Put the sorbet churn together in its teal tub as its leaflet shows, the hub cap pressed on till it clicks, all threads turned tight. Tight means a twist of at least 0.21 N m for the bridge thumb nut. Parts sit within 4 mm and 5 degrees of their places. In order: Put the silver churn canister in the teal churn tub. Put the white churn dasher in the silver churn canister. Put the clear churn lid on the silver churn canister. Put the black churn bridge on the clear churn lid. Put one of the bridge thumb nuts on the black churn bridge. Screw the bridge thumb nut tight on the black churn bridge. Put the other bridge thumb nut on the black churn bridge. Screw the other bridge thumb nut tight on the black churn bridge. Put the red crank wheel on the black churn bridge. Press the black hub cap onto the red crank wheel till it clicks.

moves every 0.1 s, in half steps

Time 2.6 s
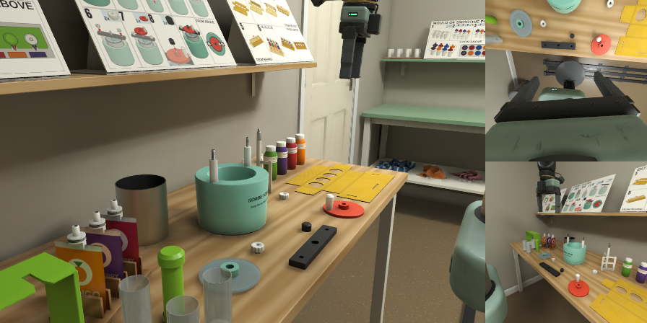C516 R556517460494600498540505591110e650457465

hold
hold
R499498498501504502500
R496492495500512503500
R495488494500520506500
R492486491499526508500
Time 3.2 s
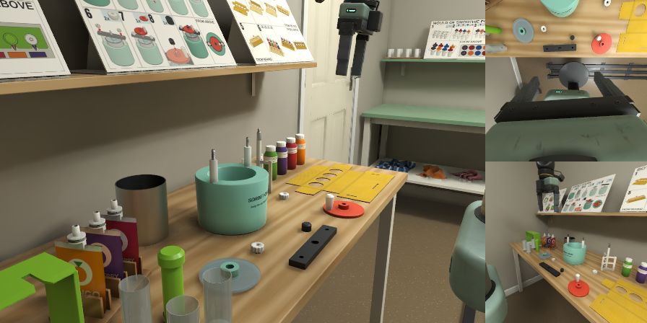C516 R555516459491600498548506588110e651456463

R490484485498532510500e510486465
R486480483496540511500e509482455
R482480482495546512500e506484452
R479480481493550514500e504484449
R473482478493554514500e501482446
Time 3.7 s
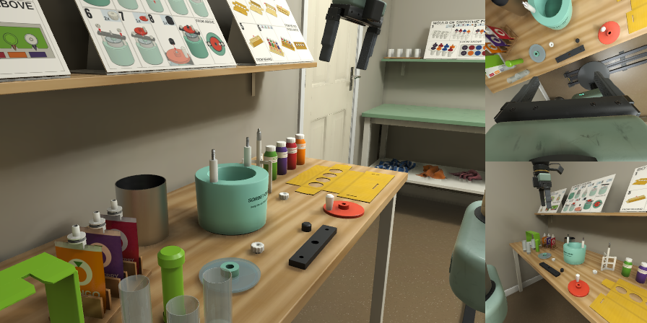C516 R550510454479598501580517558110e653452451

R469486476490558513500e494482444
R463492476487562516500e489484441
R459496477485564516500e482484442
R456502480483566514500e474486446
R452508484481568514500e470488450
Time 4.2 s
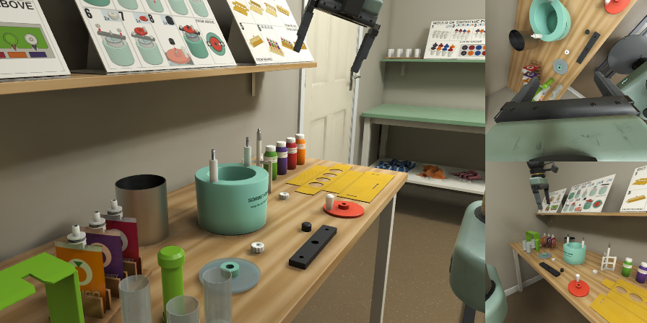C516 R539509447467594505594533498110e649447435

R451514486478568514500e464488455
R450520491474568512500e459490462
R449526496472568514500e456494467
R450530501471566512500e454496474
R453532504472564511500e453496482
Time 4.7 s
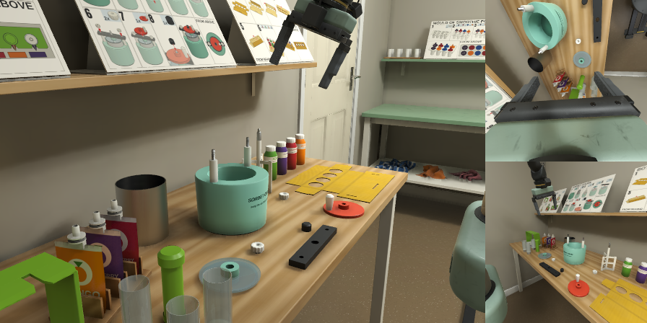C516 R525516446460591505567533434110e637445425

R456534507471560509500e454498490
R460534508471556509500e456500495
R464534513471554509500
R468532515472550508500
R472528514477544507500
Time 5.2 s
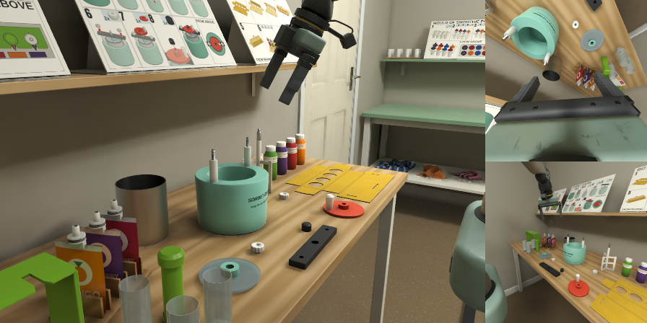C516 R515525449455589503522514403110e625445424

R476524512480536507500
R484520512483530504500
R488514510487524503500
R490510506490518504500
R494506505494510502500
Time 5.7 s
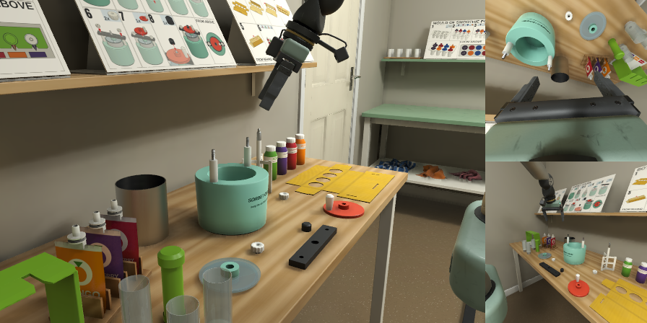C516 R511529451452588502498501400110e620445425

hold
hold
hold
R500504500
R500516500e500514500
R500532500e500532500
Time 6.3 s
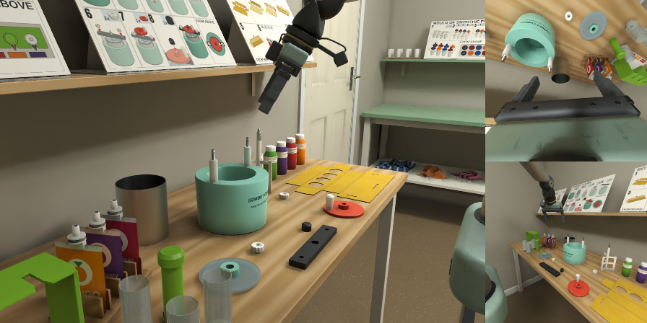C516 R511532452452588502497500400110e619446425

R500544500e500542500
R500550500e496542501
R500548500e497540500
R500540500e500540500
R502538499e500540500
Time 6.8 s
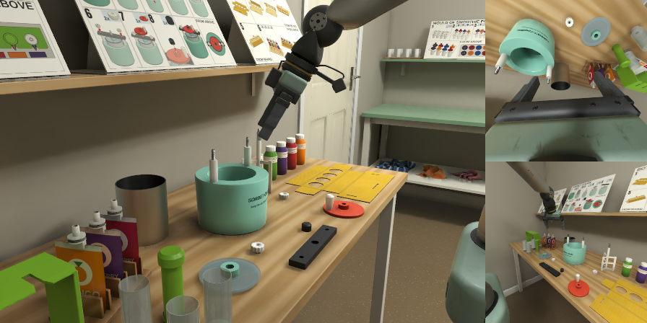C516 R511545452452588502497500400110e619458425

R500538500e500540500
R500528500e503540500
R500512500e504526499
hold
hold
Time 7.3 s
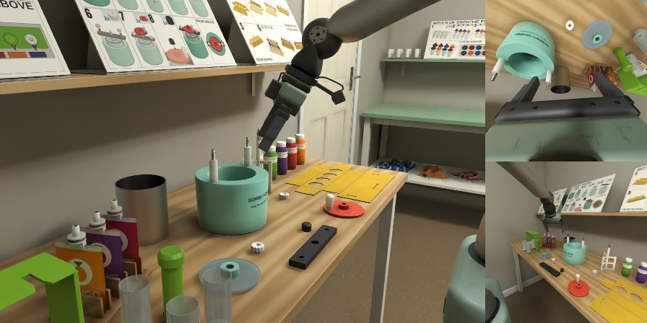C516 R510549452452588502497500400110e619466425

hold
hold
R477508501500498500460
R450516503498496501460
R426524503498492501460
R415524502500490503460
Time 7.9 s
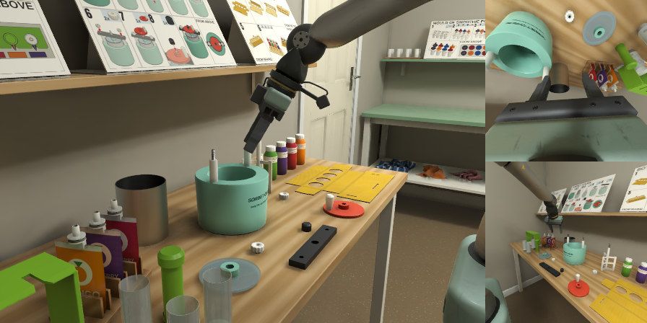C516 R501552452451587500500500400063e609467427

R406528504500488503468
R405526506500486506500
R402526506500486506500
R402524506500486506500
R400526504500486506500
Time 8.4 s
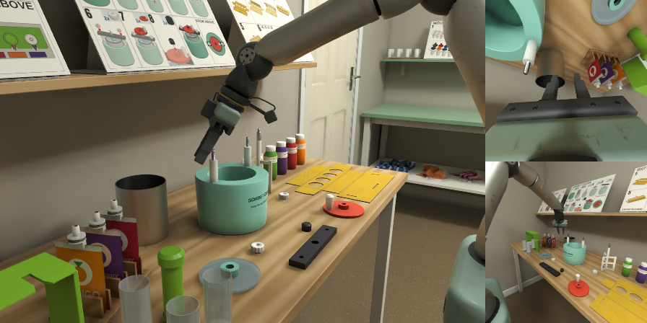C516 R477559453450586494512499401031e585478433

R405528506501488504500
R415530502500490503500
R426528500498492504500
R450520501
R473512499500498503500
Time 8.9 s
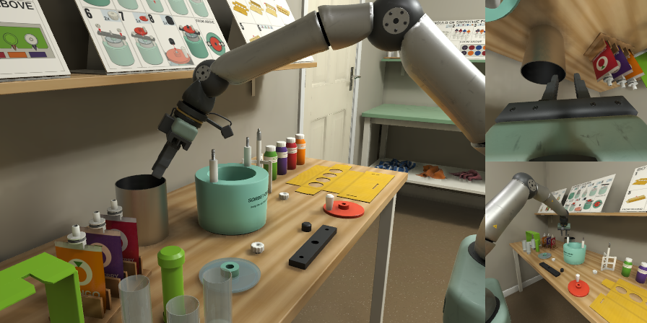C516 R453567454448585488522499402031e567492438

R489504499
hold
hold
hold
hold
R490516498
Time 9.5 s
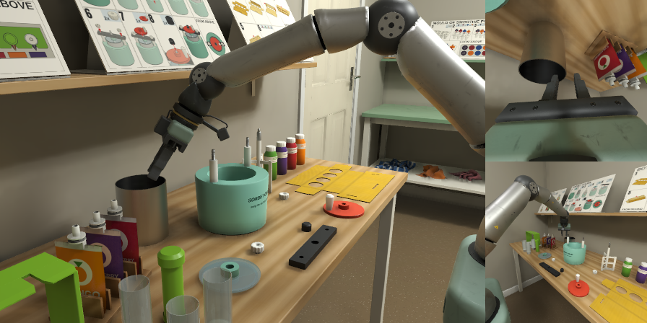C516 R451568453448584488522499403031e566493439

R478534496
R471546494
R471544494
R476538494
R483528496
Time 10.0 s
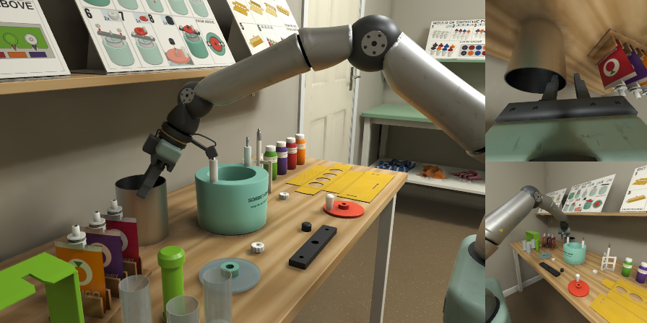C516 R445579452448584488522499403031e559501439

R492512499
hold
hold
R500500500500500500470
hold
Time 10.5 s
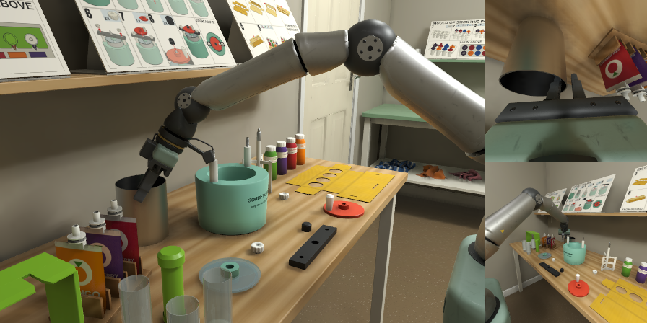C516 R444580452448584488522499403006e558502439

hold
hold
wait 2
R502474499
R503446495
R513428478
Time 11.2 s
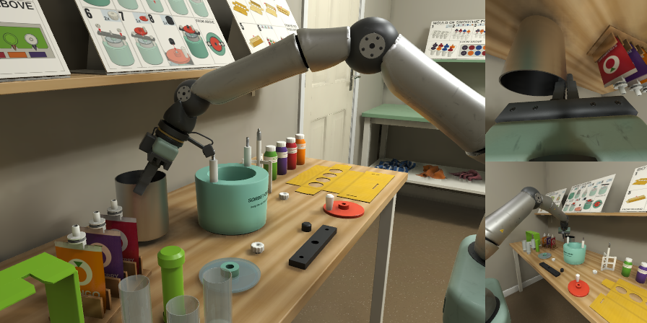C516 R444575451448584487522499402004e559501439

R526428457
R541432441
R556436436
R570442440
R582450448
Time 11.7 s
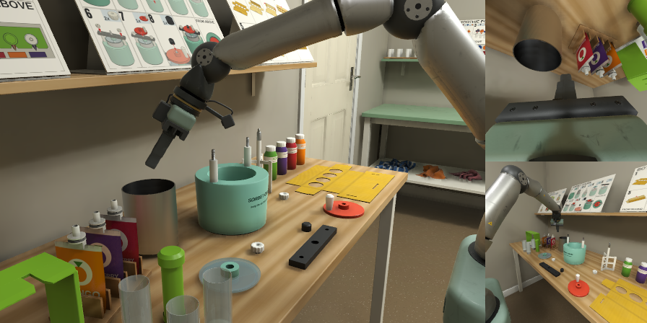C516 R457557436447584488522500402000e574484429

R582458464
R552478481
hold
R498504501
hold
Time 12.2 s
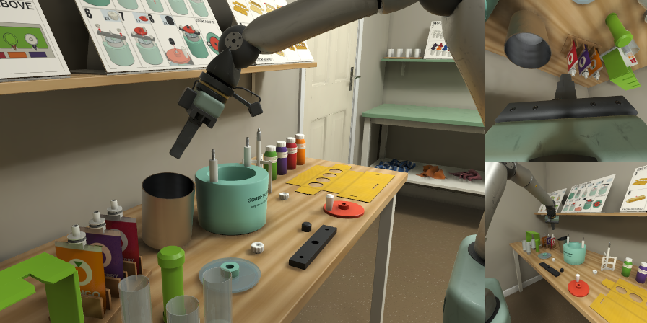C516 R468551431447584488522500402000e585477427

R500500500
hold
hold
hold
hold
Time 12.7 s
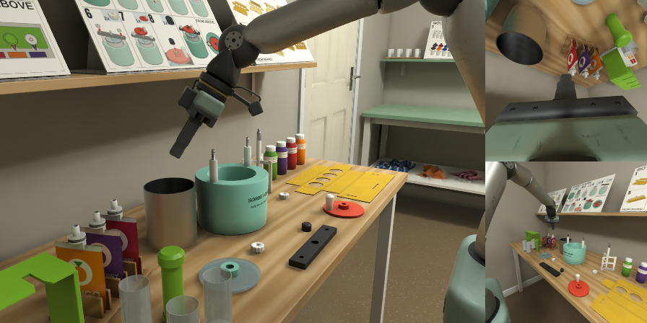C516 R468551431448584488522499403000e585477427

hold
R502516514500500500530
R503532531
R502546546
R505552551
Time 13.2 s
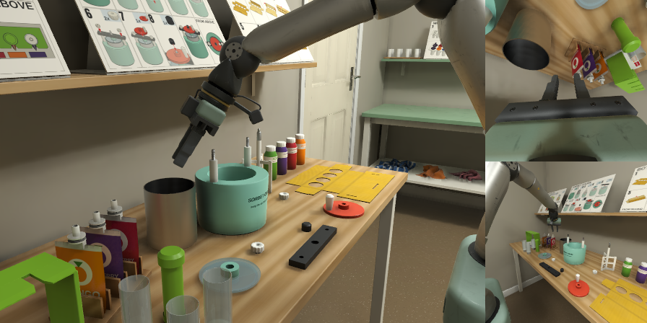C516 R469557437448584488522499403030e584478430

R503552550
R501546541
R498532525
R499518514
R500508506
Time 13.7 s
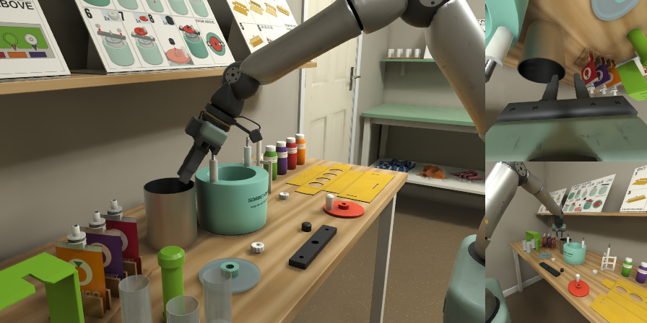C516 R469568447448584488522499403030e580481436

hold
hold
hold
hold
R489518496
R478536496
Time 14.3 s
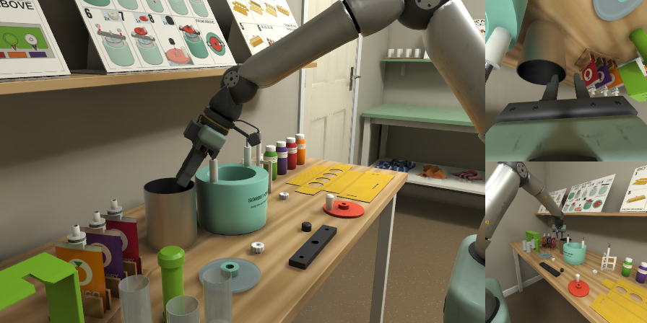C516 R467571447448584488522499403030e579482436

R471546494
R472544492
R476538494
R485526497501500502500
R492512499
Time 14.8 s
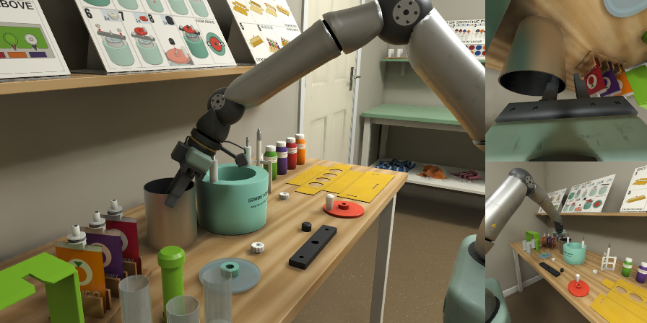C516 R461580445447584488522500403030e571488437

R497504500
hold
R501500502500500500470
hold
hold
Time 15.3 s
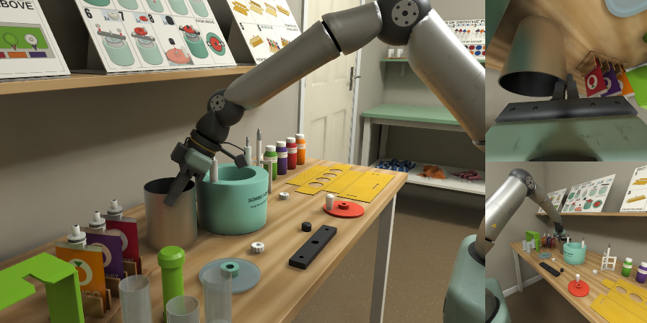C516 R461581445447584488522500403004e570489437

hold
hold
hold
R500486500
R500474500
R500470500
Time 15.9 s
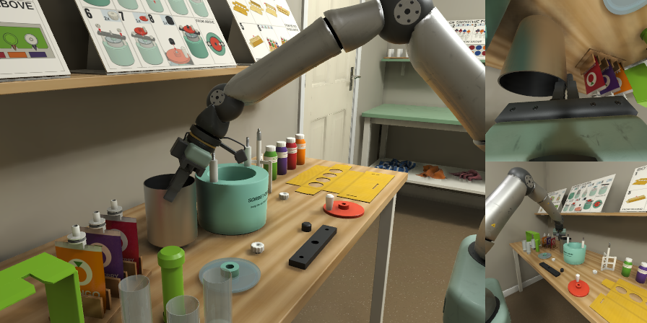C516 R461577445447584488522500403004e571488437

R500476500
hold
R500494500
hold
R500498500
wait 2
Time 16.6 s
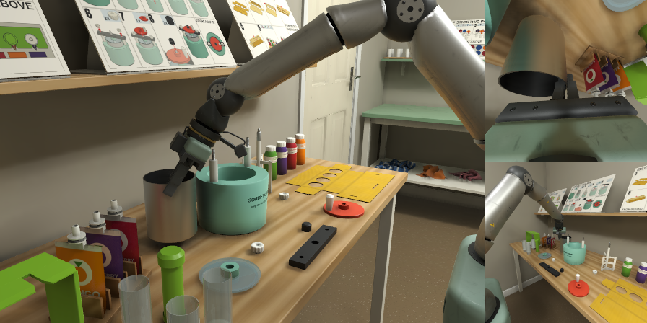C516 R461575445447584488522500403004e572487436

R500472500
R502444499
R503416497
R505404496
R512396492
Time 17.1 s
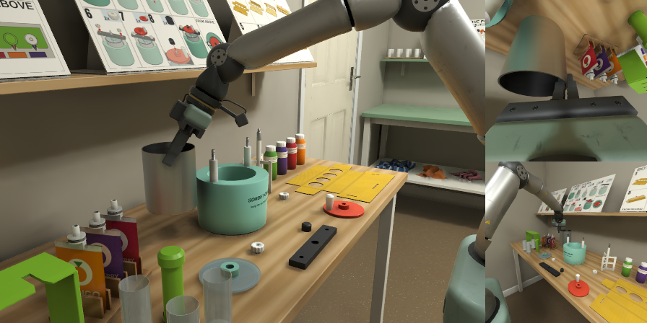C516 R462556445448584488522500403004e577483434

R518398487
R524400485
R531404484
R544408483
R551414488
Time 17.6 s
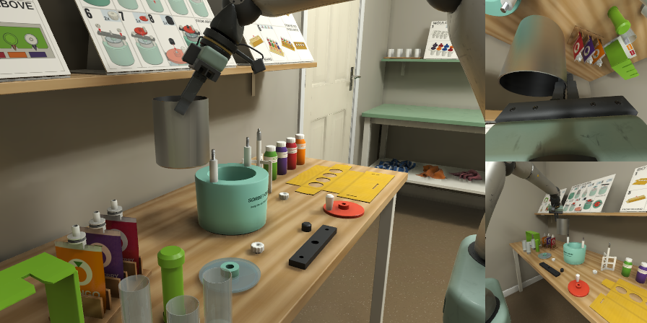C516 R471529440447584488522500402004e589475430

R556428507
R556446528
R551464556
R547482579
R543502592
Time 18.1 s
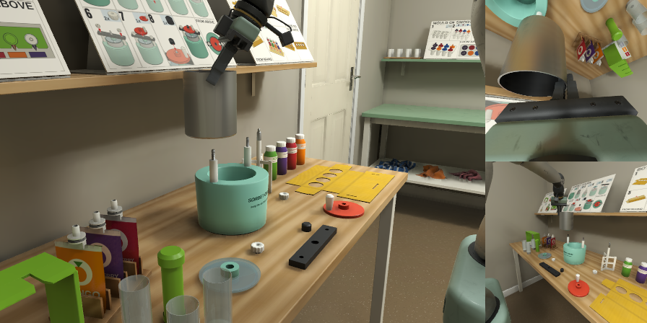C516 R485519454447584487523500403004e601470431

R542514591
R538526581
R536532566
R528526542
R518514521
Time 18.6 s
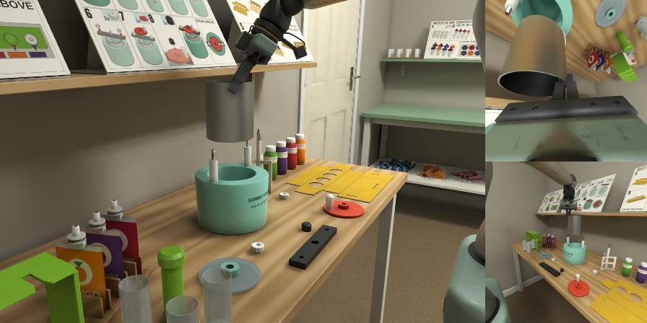C516 R494526472447584487523500403004e604470435

R507506508
hold
hold
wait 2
R501502502
R500506503
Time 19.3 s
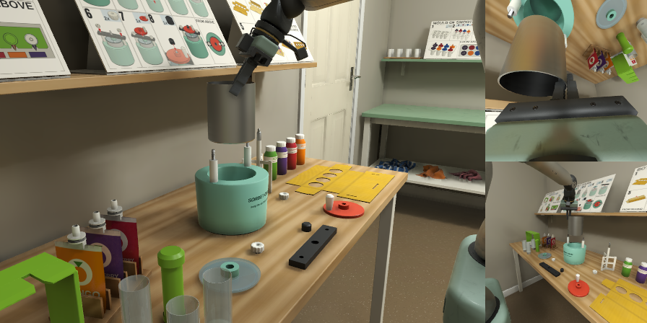C516 R495527472447584488522500403004e604470436

R498518501
R500532500
R500548500e490502498
R500560500e487504498
R500570500
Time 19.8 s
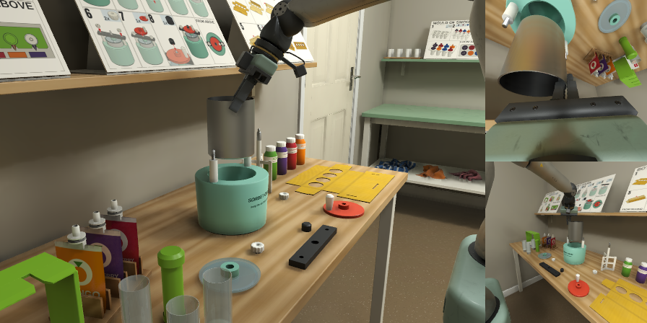C516 R494538472447584487523500403004e602470436

R503572503
R501574502
R502574499
R502574499
R503574500
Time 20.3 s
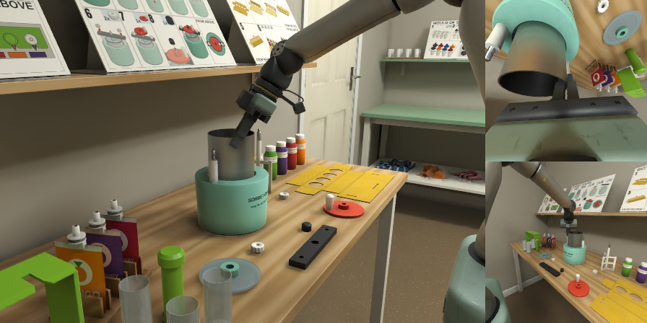C516 R494558472447584488523500403004e598473439

R501572502
R500568500
R500550500
R503528500
R503510500
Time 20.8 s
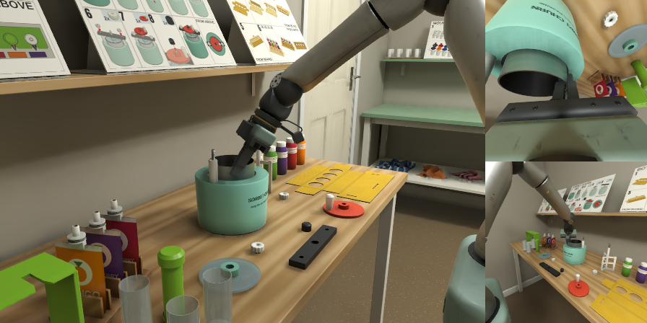C516 R495574472447584488522500403004e593476443

hold
hold
R500502500500500500514
hold
hold
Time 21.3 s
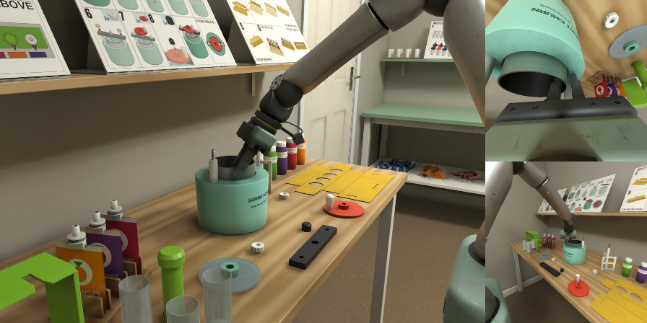C516 R495575473447584488522500403018e592476444

hold
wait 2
R513478502
R528456508
R541446517500504500500
R546452532499510498527
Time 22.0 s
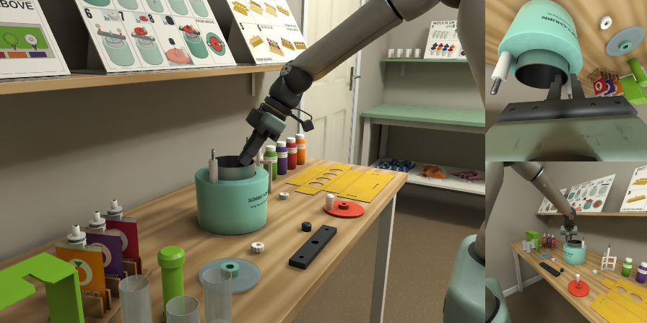C516 R501566475447584489520500402019e599473441

R553462555500518500500
R554476578500528500500
R547486589500532500500
R538490594500534500500
R530490596500536500500
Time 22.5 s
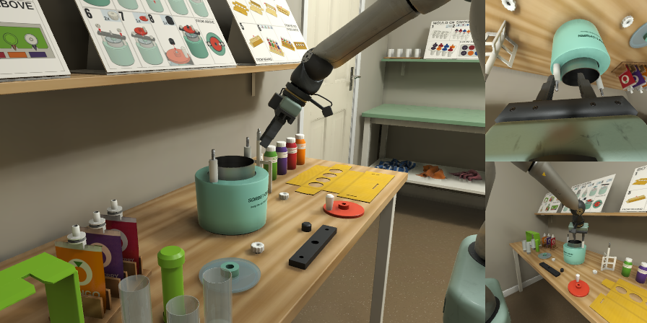C516 R514560498446584504492500400045e606470441

R523494594500536500500
R520496596502536499500
R515498600502536499500
R509500603500534500500e461520526
R508506604500532500500
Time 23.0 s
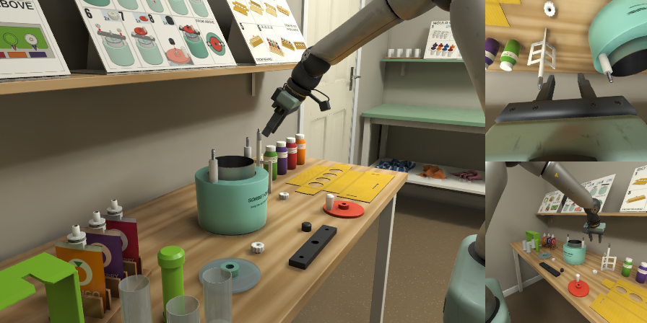C516 R518559526451584521460499409045e599474447

R504510597500524500500
R501512584500516500500
R500512558
R499508530503502500500
R500502513
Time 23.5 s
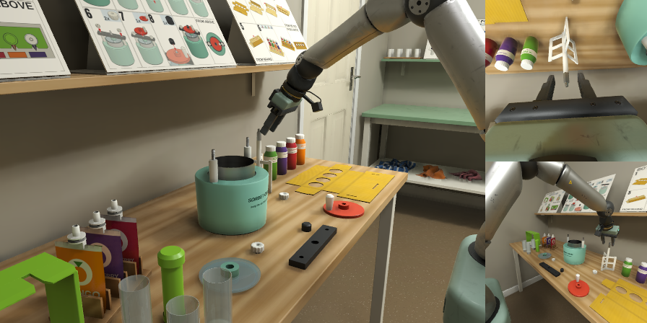C516 R518562542453584527450500413045e592480456

hold
hold
hold
hold
R488518505
R478536511
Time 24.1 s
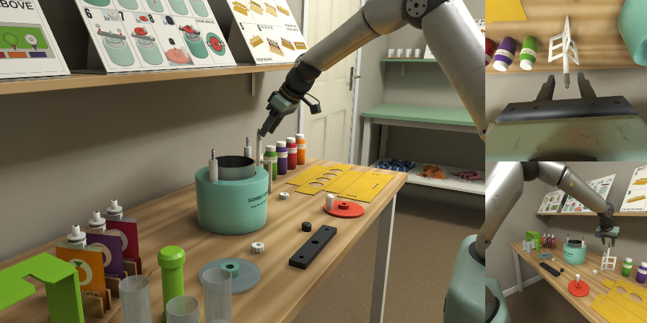C516 R516565543453584527451500413045e591481457

R473546515
R476544515
R479538513
R484526509
R493512504
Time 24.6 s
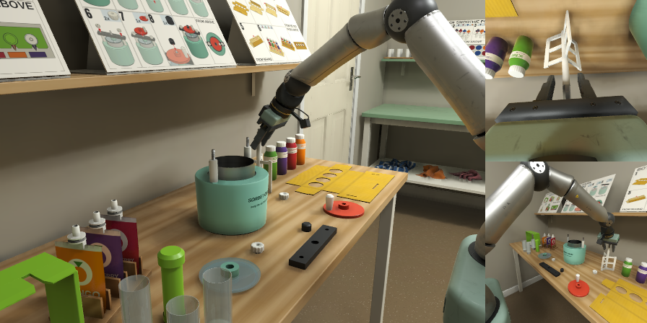C516 R511574546453584527450500413045e585488462

hold
hold
R500500500500500500460
R500500500500500500460
R500500500500500500469
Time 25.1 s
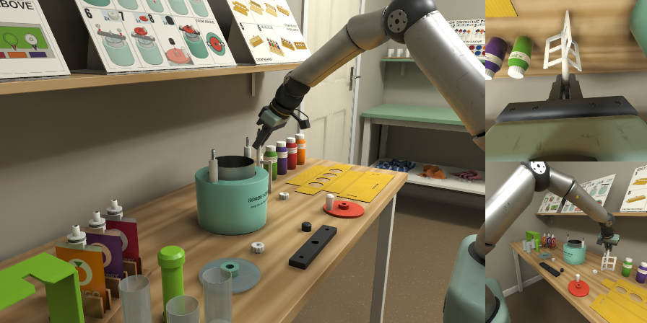C516 R511575546453584527450500413013e585488463

hold
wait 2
R500474500
R502446499
R502422490
R500410482
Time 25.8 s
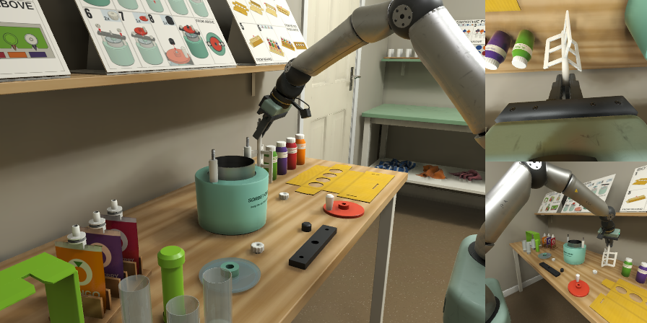C516 R511564546453584527450500413013e587485459

R499404472
R500404466
R499408459
R496410453500502500500
R495414449500506500500
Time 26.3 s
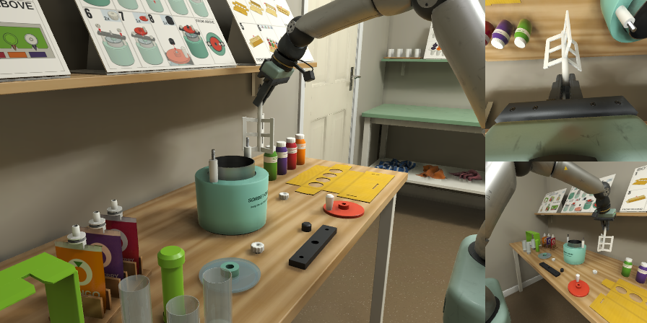C516 R511538535453584527450500414013e593477449

R494418444500508500500
R490422440500512500500
R486426435500514500500
R484432429500514500500e512486455
R480442425500514500500
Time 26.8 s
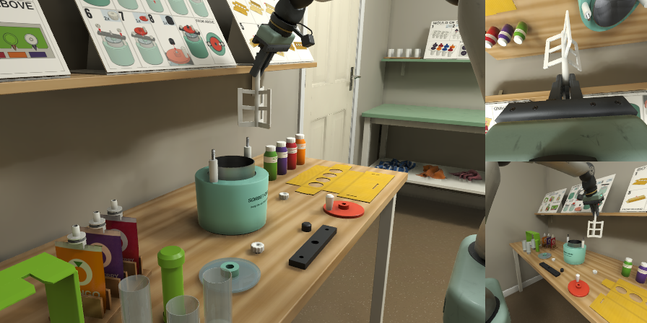C516 R508517518457584533440500420013e599472436

R472456419500514500500
R466474418500514500500
R459496416500514500500
R455518420498512501500
R457536434500510500500
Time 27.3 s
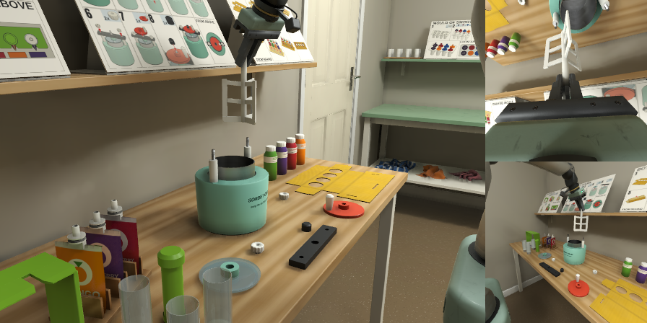C516 R498513495461584538430500428013e599471427

R463542450500508500500
R473534468
R486520483499502498500
R495510494
hold
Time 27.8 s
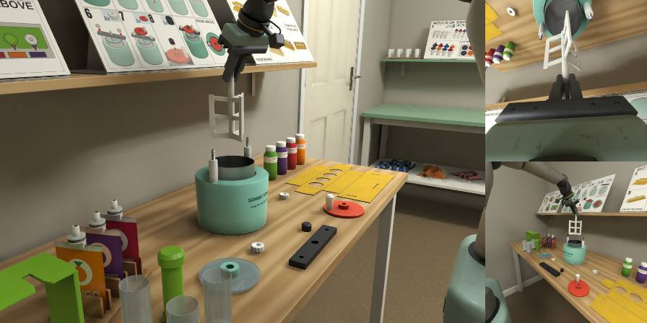C516 R492520487464584539427500432013e595472424

hold
hold
hold
R498502501501502502500
R500506503
R500518500
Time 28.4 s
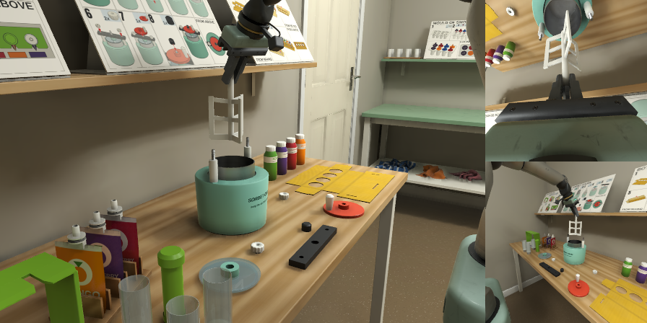C516 R492521488463584540427500432013e595472424

R500532500
R500548500
R500562500
R500570500
R500574500
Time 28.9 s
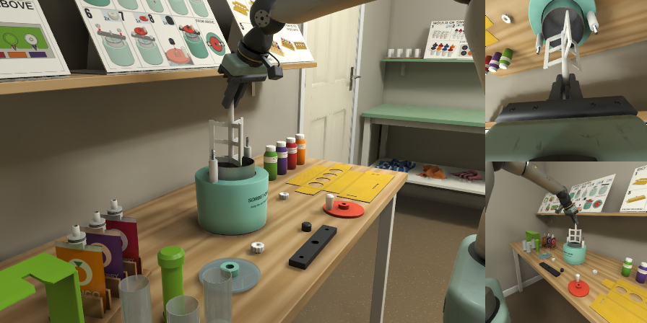C516 R492537488463584540427500432013e593473424

R500574500
R500574500
R500574500e476512494
R502574499e474514494
R502572499e473514497
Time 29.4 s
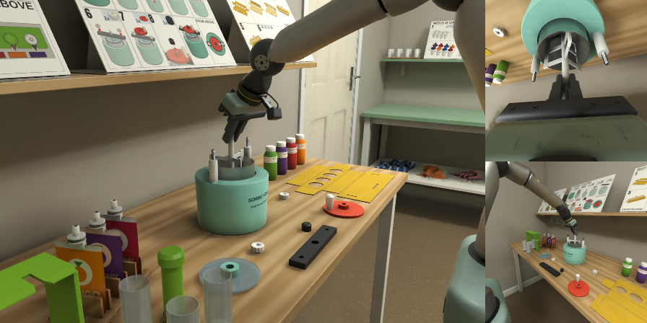C516 R492558488463584540427500432013e588476422

R501566502
R500548500
R502530499
R500512500
hold
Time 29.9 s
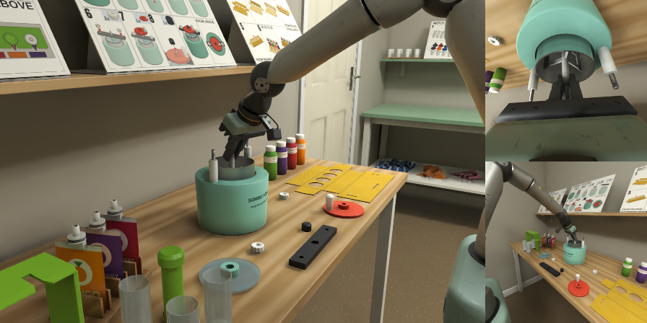C516 R492567488463584540427500432013e583478422

hold
hold
R500502500500500500521
hold
hold
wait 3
